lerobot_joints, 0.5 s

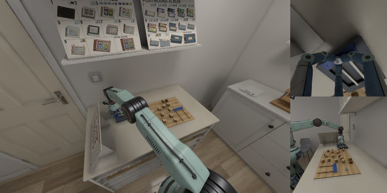R joints -17 68 40 -1 67 85, 661 204 30, 0 1 -100, 37 -93 -1, 14, tips 0 -16 132, 13 7 132, -13 8 132. Torso joints 311. Base. Camera 48 178 722, 70 -29 -65, -39 -92 0
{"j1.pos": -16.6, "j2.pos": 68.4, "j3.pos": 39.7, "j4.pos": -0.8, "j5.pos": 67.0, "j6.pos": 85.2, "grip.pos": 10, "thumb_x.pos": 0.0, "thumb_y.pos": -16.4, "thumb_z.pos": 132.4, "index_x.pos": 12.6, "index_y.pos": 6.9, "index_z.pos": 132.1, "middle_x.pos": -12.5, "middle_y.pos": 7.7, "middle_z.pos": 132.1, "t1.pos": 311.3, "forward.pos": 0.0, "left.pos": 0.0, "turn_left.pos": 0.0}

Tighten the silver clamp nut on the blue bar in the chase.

{"j1.pos": -16.7, "j2.pos": 67.7, "j3.pos": 41.0, "j4.pos": -1.0, "j5.pos": 66.3, "j6.pos": 148.4, "grip.pos": 0, "thumb_x.pos": 0.0, "thumb_y.pos": -12.4, "thumb_z.pos": 130.0, "index_x.pos": 8.2, "index_y.pos": 3.6, "index_z.pos": 129.2, "middle_x.pos": -8.7, "middle_y.pos": 3.2, "middle_z.pos": 129.4, "t1.pos": 311.4, "forward.pos": -0.1, "left.pos": 0.0, "turn_left.pos": 0.0}
